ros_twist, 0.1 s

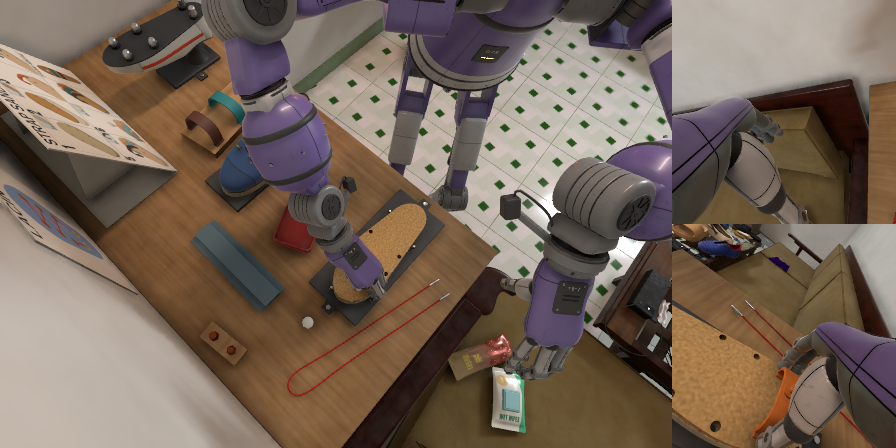R 486 -224 48, 1 1 -100, 62 78 2, 70, tips 15 0 124, 23 85 126, 6 85 125, -10 42 56. L 596 -26 260, 0 0 -100, -100 0 0, 96, tips 15 12 123, 21 -106 124, 4 -106 125, -13 -107 122. Base. Camera 701 -291 814, -39 1 -92, -8 100 5

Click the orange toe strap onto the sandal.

right_twist: {linear: {x: 0.000, y: 0.000, z: 0.050}, angular: {x: 0.00, y: 0.00, z: 0.00}}
right_gripper: {position: 0.056}
right_thumb: {thumb_x: -0.010, thumb_y: -0.090, thumb_z: 0.000}
right_index: {index_x: 0.000, index_y: 0.030, index_z: 0.000}
right_middle: {middle_x: 0.000, middle_y: 0.030, middle_z: 0.000}
right_ring: {ring_x: 0.000, ring_y: 0.000, ring_z: 0.000}
left_twist: {linear: {x: 0.000, y: 0.000, z: 0.000}, angular: {x: 0.00, y: 0.00, z: 0.00}}
left_gripper: {position: 0.096}
left_thumb: {thumb_x: 0.000, thumb_y: 0.000, thumb_z: 0.000}
left_index: {index_x: 0.000, index_y: 0.000, index_z: 0.000}
left_middle: {middle_x: 0.000, middle_y: 0.000, middle_z: 0.000}
left_ring: {ring_x: 0.000, ring_y: 0.000, ring_z: 0.000}
cmd_vel: {linear: {x: 0.000, y: 0.000}, angular: {z: 0.00}}
